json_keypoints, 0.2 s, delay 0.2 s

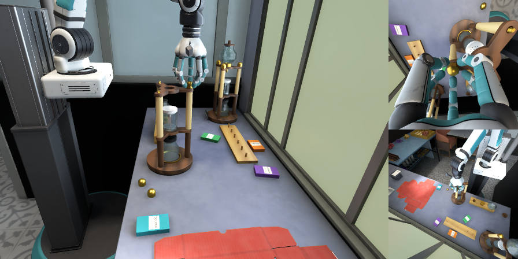R 478 -206 337, 0 0 -100, -38 92 0, 36, tips 0 -26 146, 25 -9 146, 16 21 146, -15 21 146, -25 -8 146. Base. Camera 326 -981 531, 20 88 -43, 98 -20 4
{"arm": {"points": [478.2, -206.5, 457.1, 489.1, -232.3, 337.0, 467.6, -180.3, 337.1], "thumb": [0.0, -26.0, 146.1], "index": [25.3, -8.6, 146.1], "middle": [16.0, 21.2, 146.3], "ring": [-15.3, 20.9, 146.5], "little": [-25.0, -8.3, 146.1]}, "base": [0.0, 0.0, 0.000]}

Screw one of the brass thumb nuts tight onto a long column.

{"arm": {"points": [478.6, -206.4, 456.6, 501.3, -222.9, 336.5, 455.4, -189.6, 336.7], "thumb": [0.0, -26.7, 145.8], "index": [25.0, -8.5, 145.9], "middle": [15.9, 21.0, 146.3], "ring": [-15.4, 20.9, 146.4], "little": [-24.9, -8.3, 146.1]}, "base": [0.0, -0.2, 0.000]}
